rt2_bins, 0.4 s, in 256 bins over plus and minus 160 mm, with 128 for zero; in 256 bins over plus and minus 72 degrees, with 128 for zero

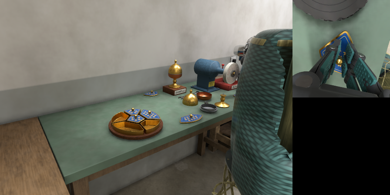R 771 -196 28, 0 0 -100, -95 -32 0, 13. Base. Camera -606 466 499, 94 2 -34, 2 -100 -1

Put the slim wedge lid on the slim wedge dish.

0 129 129 147 128 128 128 255 128 128 128
